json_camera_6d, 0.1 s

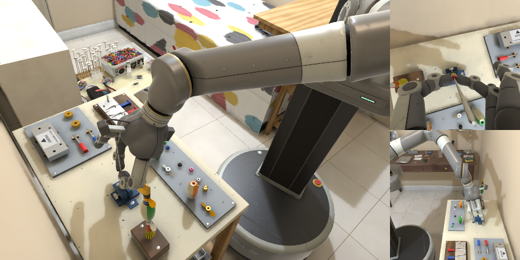R -172 99 626, -51 71 49, -40 -70 59, 8, tips 0 -17 158, 30 95 176, 0 14 160, -30 94 176. Base. Camera 623, 9 -70 -71
{"arm": {"position": [-0.172, 0.099, 0.626], "rotation": [-0.759, -0.105, -0.643, -0.403, -0.699, 0.590], "gripper": 0.008, "thumb": [0.000, -0.017, 0.158], "index": [0.030, 0.095, 0.176], "middle": [0.000, 0.014, 0.160], "ring": [-0.030, 0.094, 0.176]}, "base": [0.000, 0.000, 0.000]}

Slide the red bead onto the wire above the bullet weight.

{"arm": {"position": [-0.171, 0.099, 0.626], "rotation": [-0.759, -0.106, -0.643, -0.403, -0.699, 0.591], "gripper": 0.017, "thumb": [0.000, -0.022, 0.158], "index": [0.030, 0.109, 0.169], "middle": [0.000, 0.020, 0.160], "ring": [-0.030, 0.108, 0.169]}, "base": [0.000, 0.000, 0.000]}
